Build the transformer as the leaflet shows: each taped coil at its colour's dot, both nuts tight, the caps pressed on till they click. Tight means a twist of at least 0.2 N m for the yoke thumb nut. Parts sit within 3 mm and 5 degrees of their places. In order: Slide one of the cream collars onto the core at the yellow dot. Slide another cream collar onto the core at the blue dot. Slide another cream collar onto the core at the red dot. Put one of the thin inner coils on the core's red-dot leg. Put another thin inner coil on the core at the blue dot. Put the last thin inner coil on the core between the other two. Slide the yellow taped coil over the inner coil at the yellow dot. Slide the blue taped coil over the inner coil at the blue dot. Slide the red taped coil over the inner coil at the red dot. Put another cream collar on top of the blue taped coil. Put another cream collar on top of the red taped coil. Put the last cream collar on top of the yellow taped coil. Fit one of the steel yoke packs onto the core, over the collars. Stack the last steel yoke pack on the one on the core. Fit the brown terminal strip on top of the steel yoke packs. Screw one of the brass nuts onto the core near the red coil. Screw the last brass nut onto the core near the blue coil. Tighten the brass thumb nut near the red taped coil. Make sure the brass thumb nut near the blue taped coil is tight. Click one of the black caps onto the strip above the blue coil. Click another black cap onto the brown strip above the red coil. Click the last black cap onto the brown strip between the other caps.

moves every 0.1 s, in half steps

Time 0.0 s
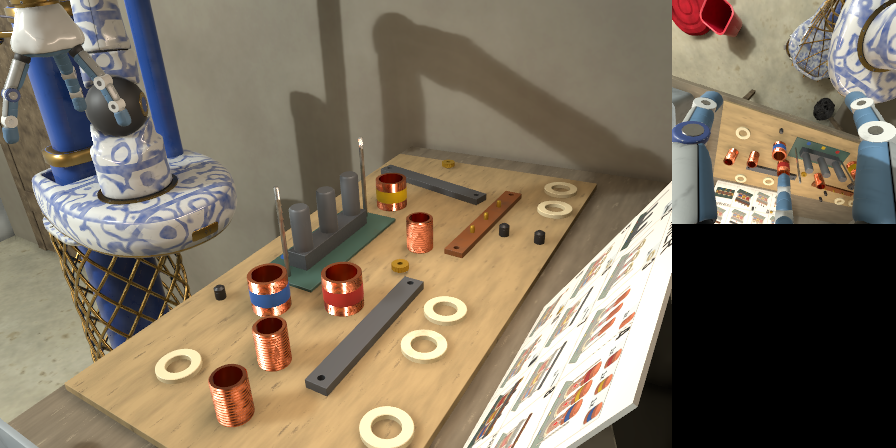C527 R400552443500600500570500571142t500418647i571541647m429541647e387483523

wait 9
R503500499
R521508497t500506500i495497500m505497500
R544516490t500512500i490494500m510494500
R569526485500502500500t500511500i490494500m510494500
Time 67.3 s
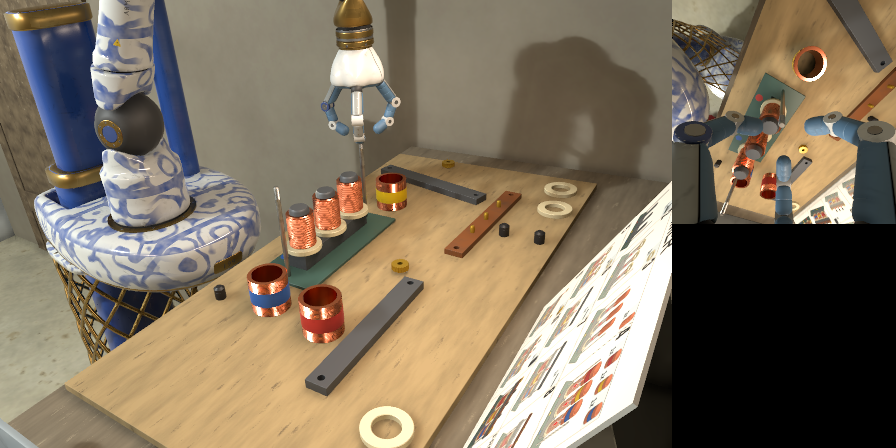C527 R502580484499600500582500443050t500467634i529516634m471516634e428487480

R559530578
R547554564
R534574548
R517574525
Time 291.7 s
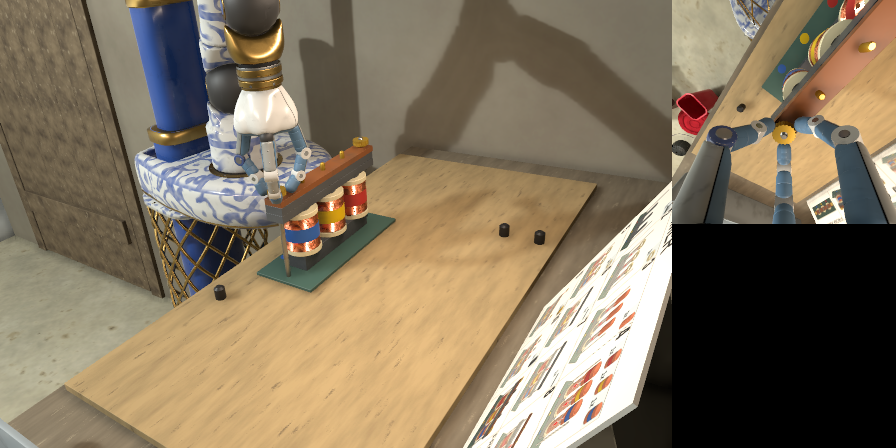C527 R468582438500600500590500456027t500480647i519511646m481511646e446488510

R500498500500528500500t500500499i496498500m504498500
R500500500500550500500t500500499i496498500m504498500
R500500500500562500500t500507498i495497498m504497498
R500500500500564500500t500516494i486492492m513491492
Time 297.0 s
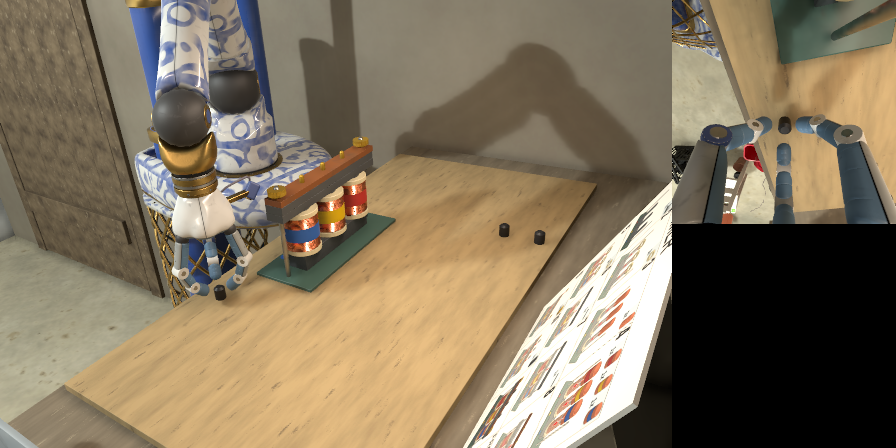C527 R442615429500600500526500403031t500476646i521512646m480511646e444498490

R500518500t500502500i498499500m502499500
R500508500t500497502i503502502m496502502
R500502500
hold
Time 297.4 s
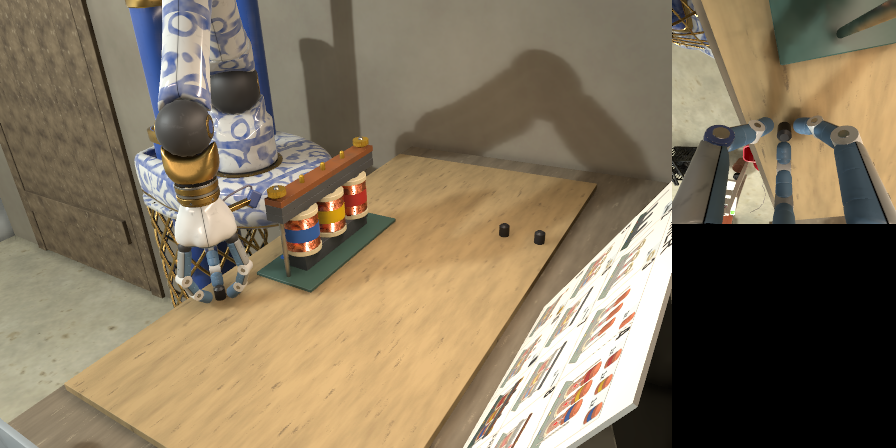C527 R442617429500600500526500403029t500477647i519511646m481511646e444499488

Rt500499500
Rt500504500i497498500m503499500
Rt500506500i495497500m504498500
Rt500506500m505498500
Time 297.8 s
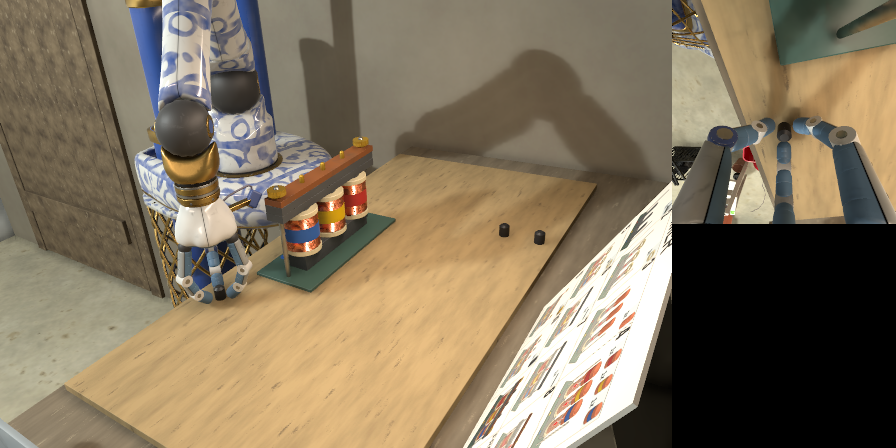C527 R442617429500600500526500404024t500481647i517510647m482510647e444499488

Rt500506500i495497500m504497500
Rt500506500i495497500m504497500
Rt500506500i495497500m505497500
Rt500506500i495497500m505497500
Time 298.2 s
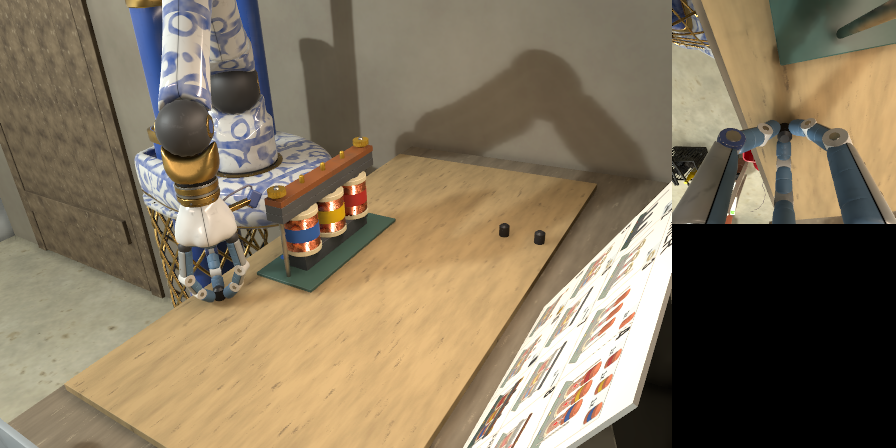C527 R442617429500600500526500404014t500487648i513508648m486508647e444499488

Rt500505497i493496496m506497496
Rt500513492i483490489m517491489
Rt500521486i474485480m525486481
R500498500t500522486i473484479m527485480
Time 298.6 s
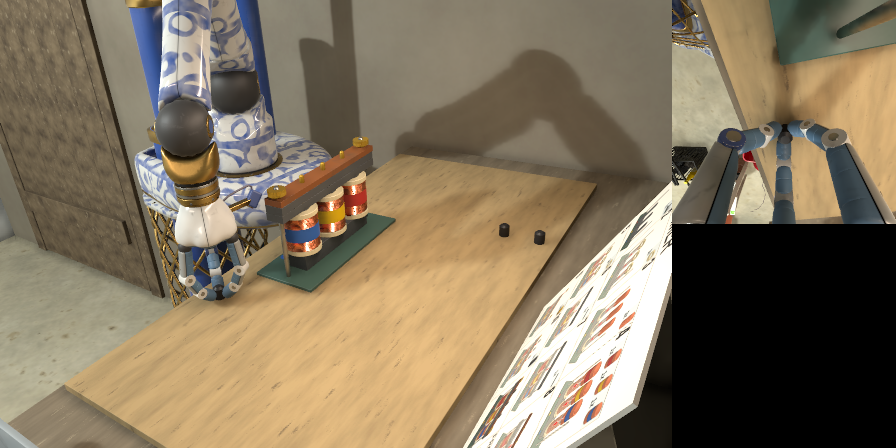C527 R442617429500600500526500404010t500489646i512507646m488507646e444499488

R500486500t500521487m526485481
R500468500t500520488
R502438501
R503412502m525486482
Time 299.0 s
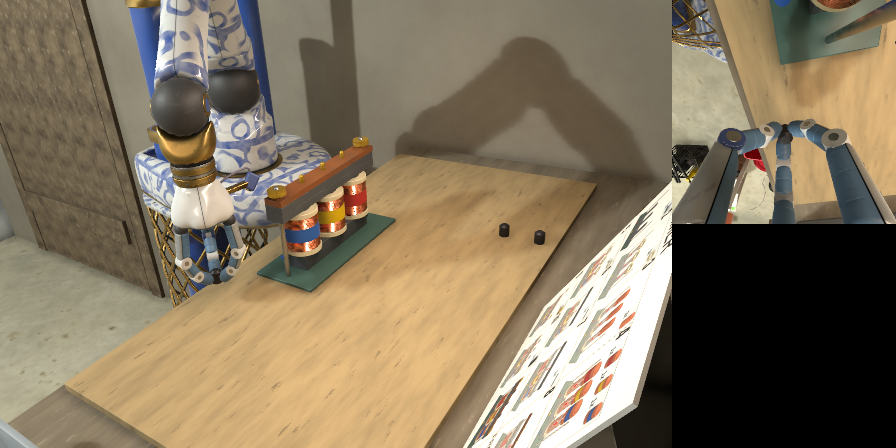C527 R442608429500600499526499404010t500489646i511507646m488506645e444496492

R508398505502496501500
R517392511502494501500
R531392518500492500500
R545398526500492500500
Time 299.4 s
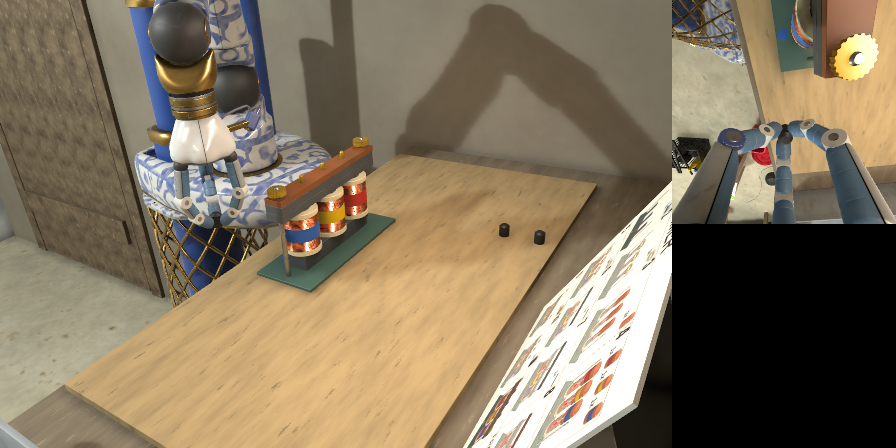C527 R447585432500600499531499405010t500489646i511507646m488506645e444490505

R558408532502494501500
R569418540503494499500
R580436546503492499500
R585454552503492499500
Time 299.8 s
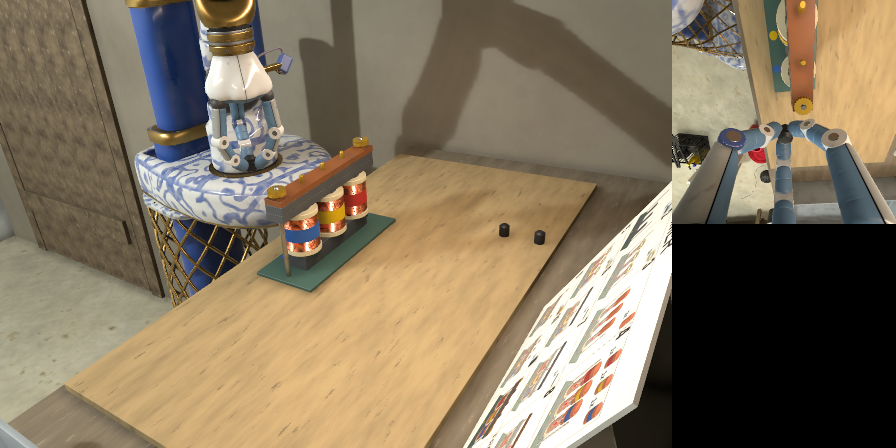C527 R462570441500600499536499407010t500489646i511507646m488506645e444486516

R580482546503494499500
R566508538501494498500
R541532524i473484479m526487482
R520542513
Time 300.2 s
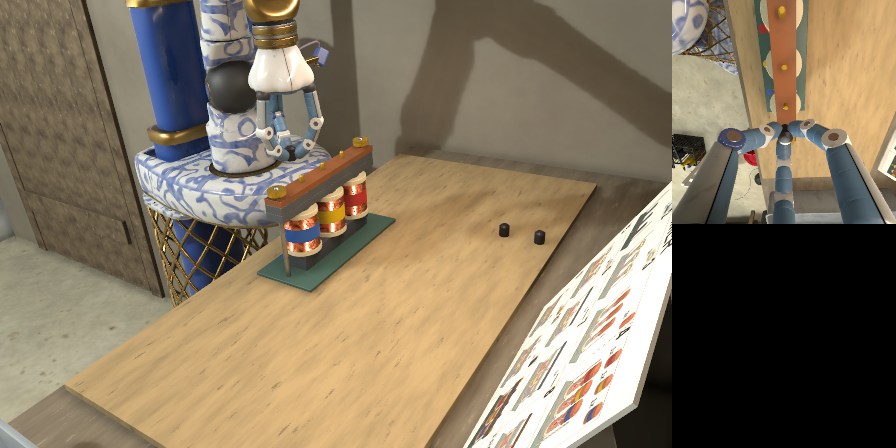C527 R474571448500600499539500408010t500489646i511507646m488507645e446485520

R507532504
R502512501500500500500
hold
R498500499
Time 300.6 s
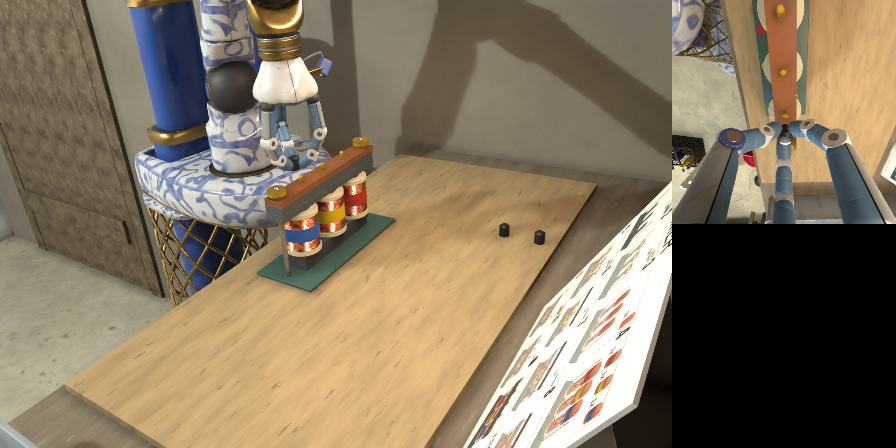C527 R474575449500600500539500408010t500489646i511507646m488507646e446485519

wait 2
R500500500
hold
R502500501
R502502504
R504506505
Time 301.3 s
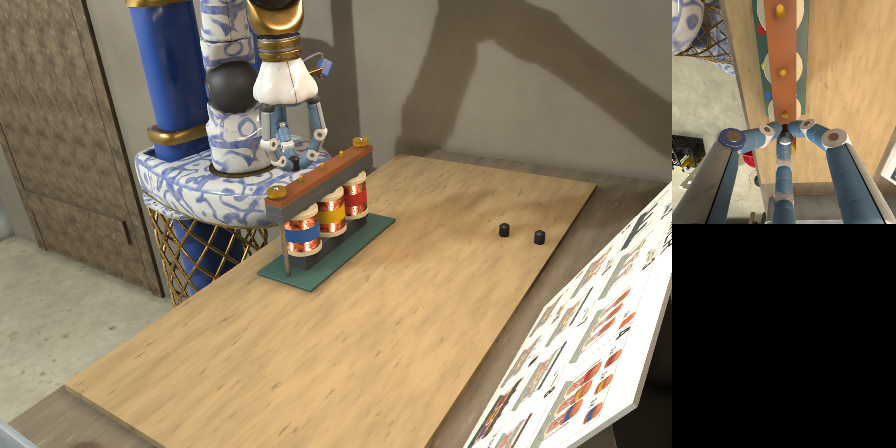C527 R474576449500600500539500408010t500489646i511507646m488507646e446485519

R505508508
R505508508
R505506508
R503508507
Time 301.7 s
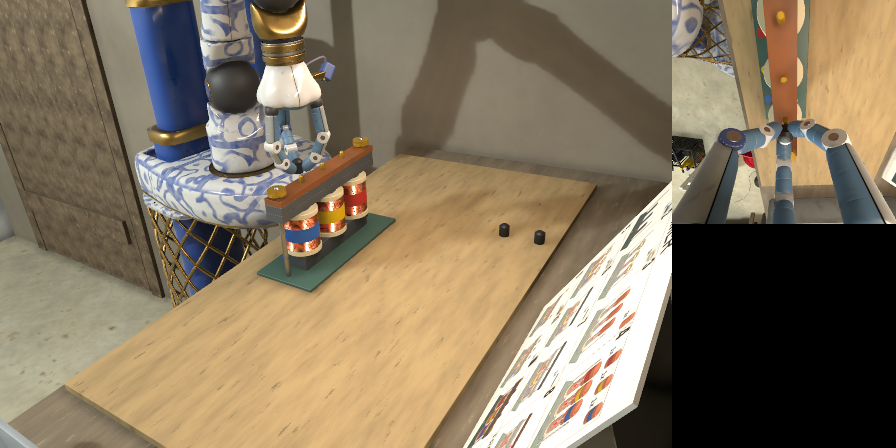C527 R475578450500600500539500408010t500489646i511507646m488507646e446485520

R502510504
R502510504i473483478m526488482
R502510501
R502510501
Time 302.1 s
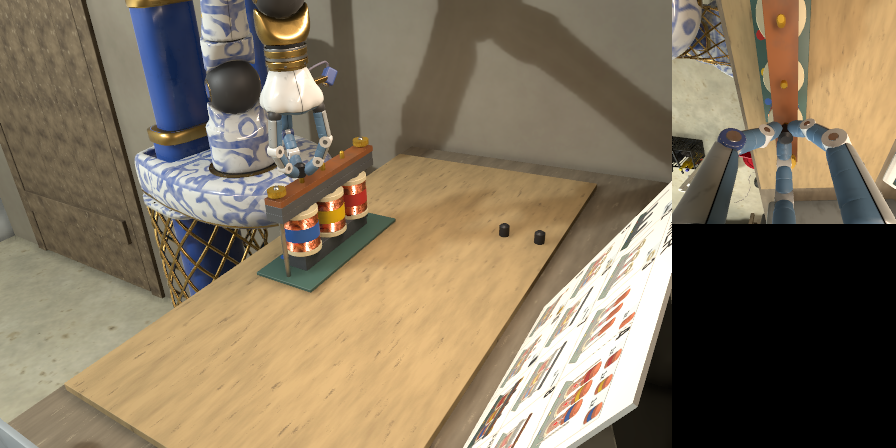C527 R476579451500600500539500408010t500489646i512507646m488507645e447485519

R500512500
R499510502
hold
hold
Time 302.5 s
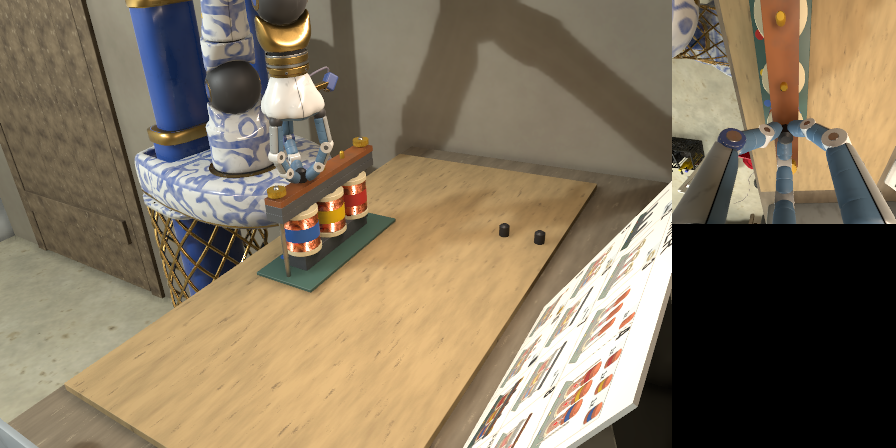C527 R476582451500600500539500408010t500489646i512507646m488508645e447486519

hold
R500504500
R500508500i472485478m525486483
R500512500
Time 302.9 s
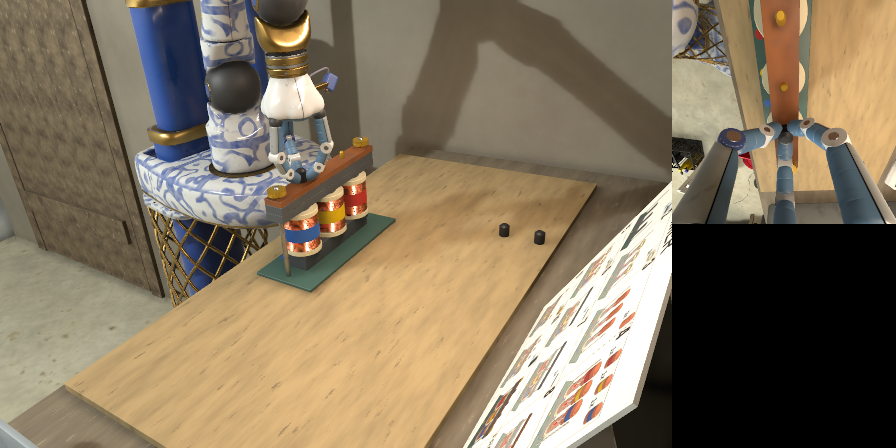C527 R476582451500600500539500408010t500489646i512506646m489508645e447486519

R500514500
R500512500
R500512500
hold
Rt501519489m524485483
R501500498500500500500
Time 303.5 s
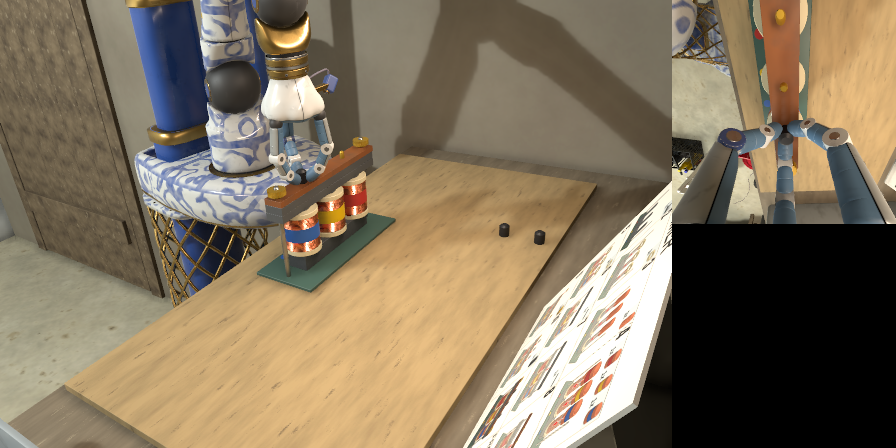C527 R476582451500600499539499408009t500489645i512506646m489508645e447486519

hold
Rt501519489i471486479
hold
R500500500
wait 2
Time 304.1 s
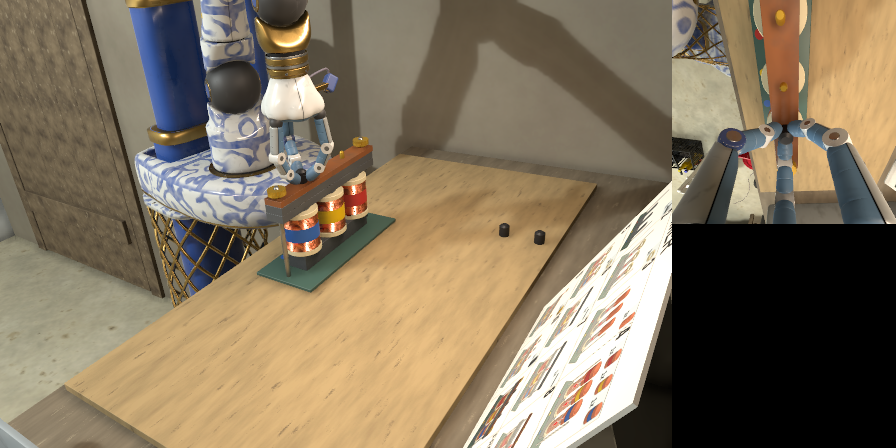C527 R476582451500600500539500408010t500489646i512506646m488508646e447486519

hold
Rt501518490i472487480m523485484
R500504500t500509495i486493492m512492493
R500510500t500499500i500499500m501500500
R500512500i501500500m499501500
R500512500502500501500t500499500i501501500m499501500
Rt500498500i501501500m499501500
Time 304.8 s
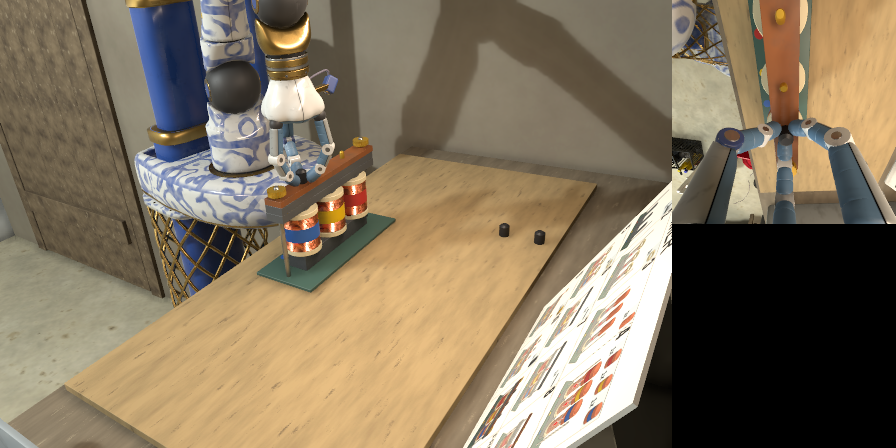C527 R476583451500600500539500408013t500488645i513507646m487509646e447486518

Rt500496500i503502500m497502500
Rt500491501i506504501m493503501
Rt500489502i507505502m492504502
Rt500488502i508505502m491504502
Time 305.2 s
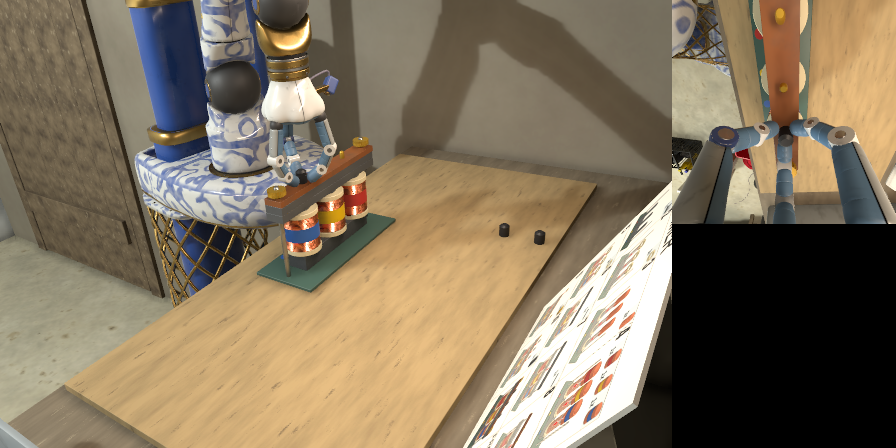C527 R476583451500600500539500408019t500483645i515508645m485510645e447486518

Rt500490503i508505503m491504503
Rt500495502
Rt500502500i508505503m491503503
R500490500t500504500i508505504
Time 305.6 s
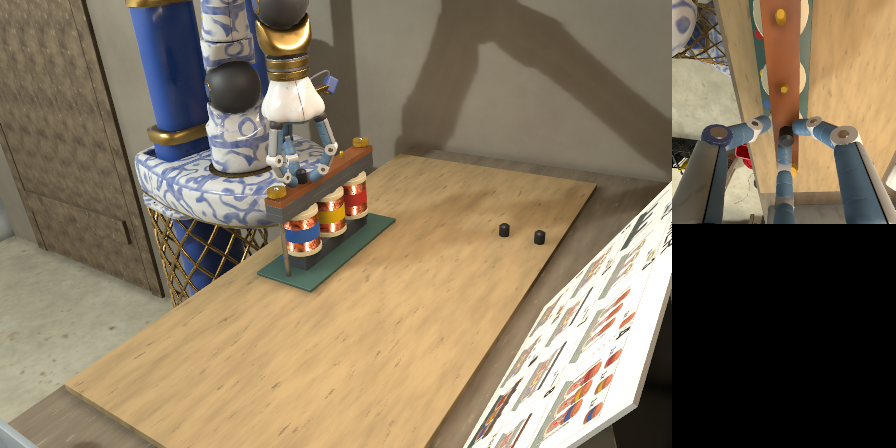C527 R476583451500600500539500408028t500474647i517510645m483511645e447486518

R500468500i508505504m491503503
R501446498i502501501m499501501
R504438500i496498499m505498500
R522448502t500501499i495497498m506497499
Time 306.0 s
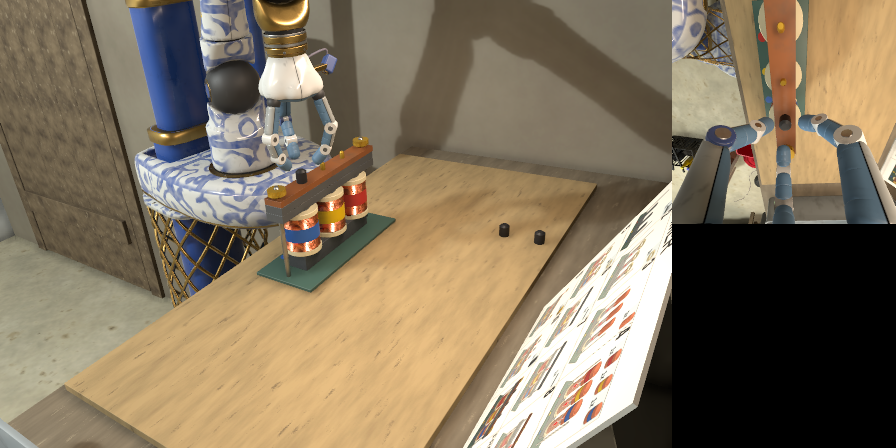C527 R476573451500600500539500408034t500478647i523513648m477513648e446485521

R548464507m505498499
R576482511
R598498513500498500500i499499500
R609508515
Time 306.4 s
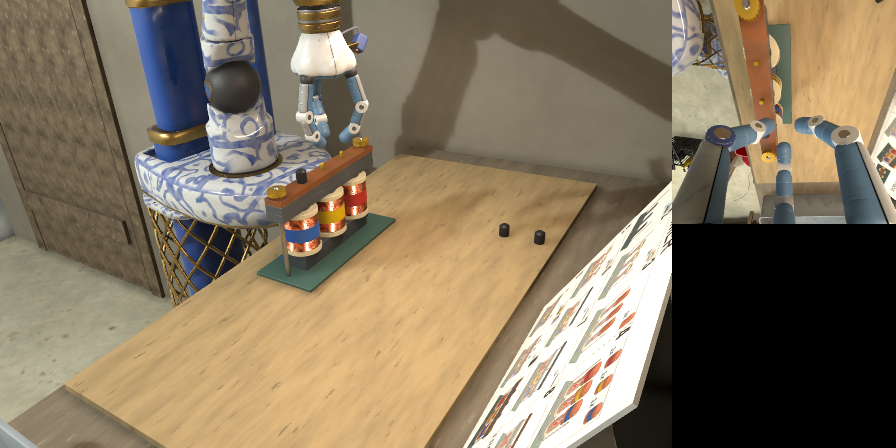C527 R488568453499600500539500408028t500479646i519511646m481511647e450486519

R612516518
R612522518
R609528515499498497500
R606532516
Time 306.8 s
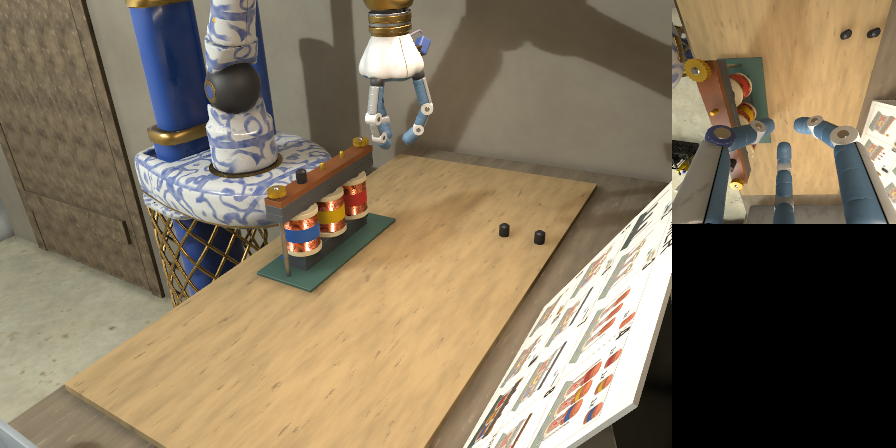C527 R515573456499600500540500408027t500479646i519511647m481511647e460490512

R603538517
R605544515499498497500
R603548514
R598556513498498499500
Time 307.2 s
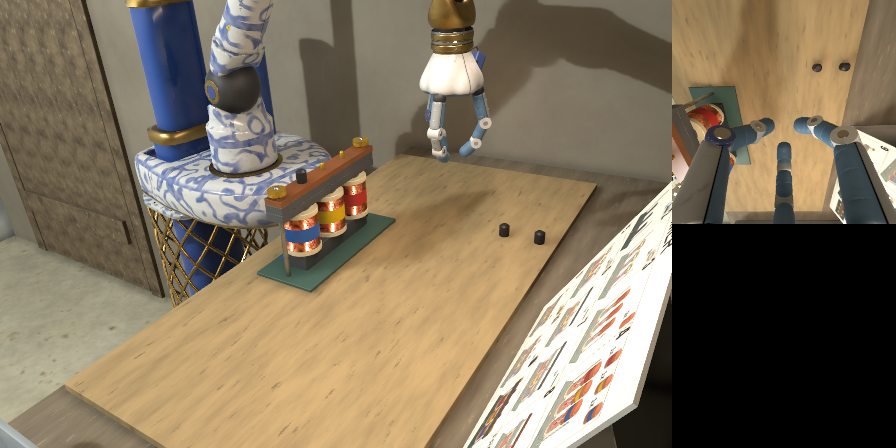C527 R534580459499600500541500409027t500479646i519511647m481511647e474498505

R591564513498498499500
R581574511499498497500
R567584510499498497500
R546584506
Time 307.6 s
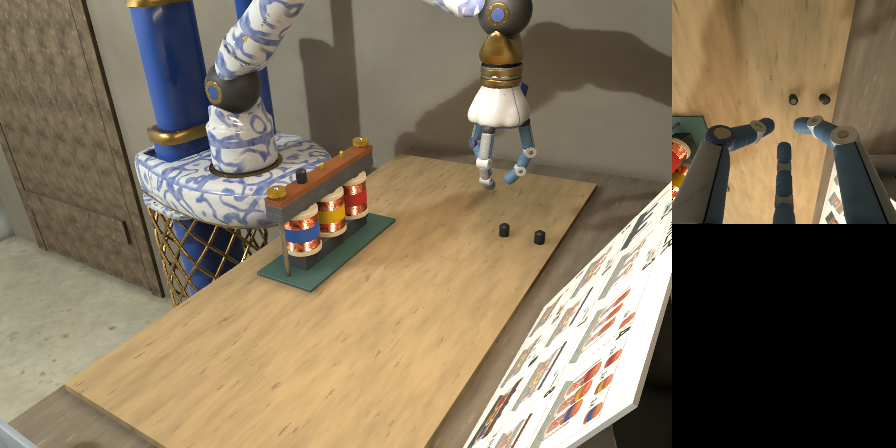C527 R554597462499600500542501409027t500479646i519511647m481511647e489510501

R523574501
R506550499
R498524499
R498506499
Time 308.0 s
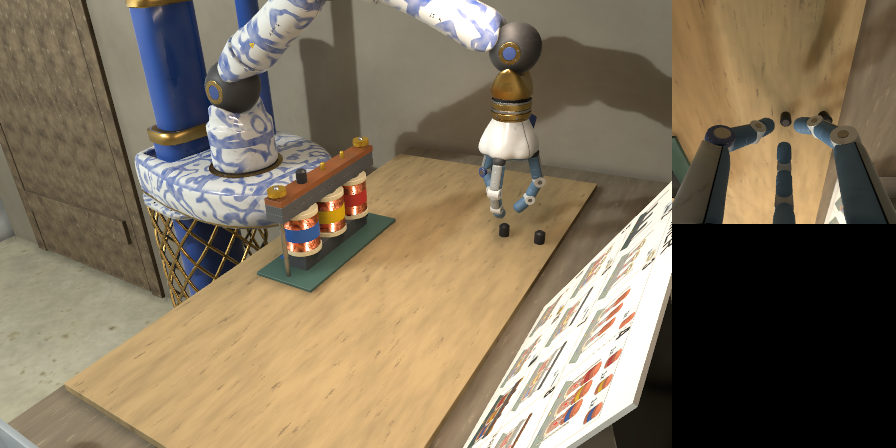C527 R558608462499600500542500409027t500479646i519511647m481511647e493515499

hold
hold
hold
R499522497t500497500i502501500m498501500
R499542494
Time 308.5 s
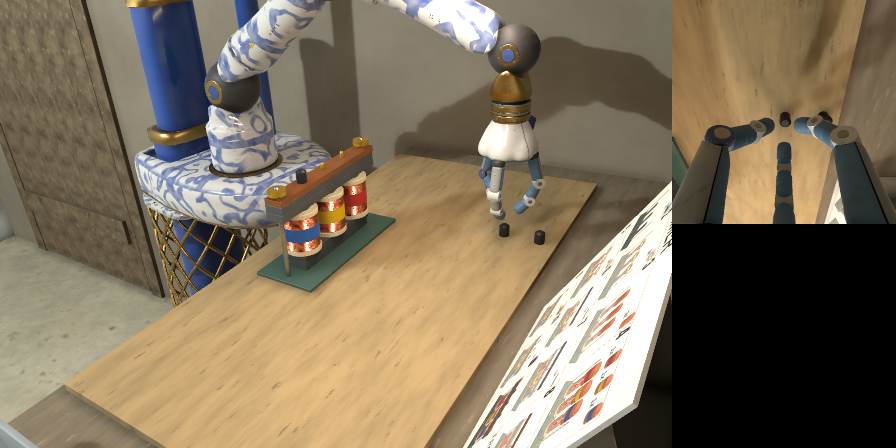C527 R558610462500600500542500409028t500478646i519511647m481511647e493516499

R499546494
R499534497
R498520499
R500506500
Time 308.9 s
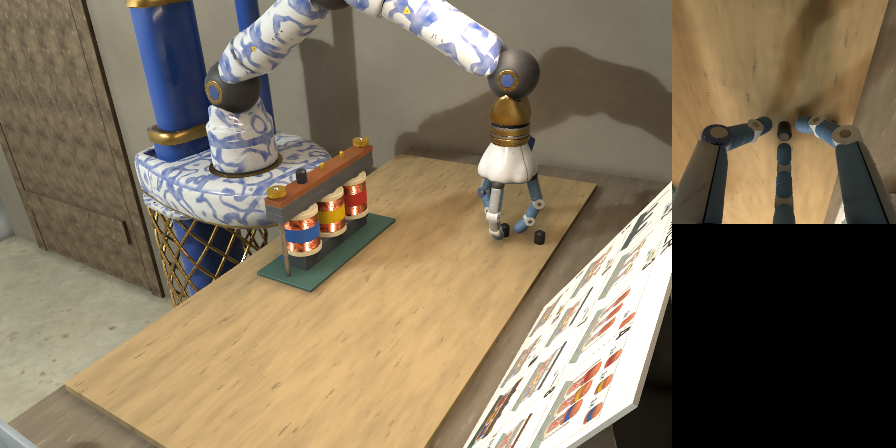C527 R558617461500600500542500409032t500476646i520512647m479512647e495519497

hold
hold
Rt500504500i496498500m505497500
hold
Rt500504500i496497500
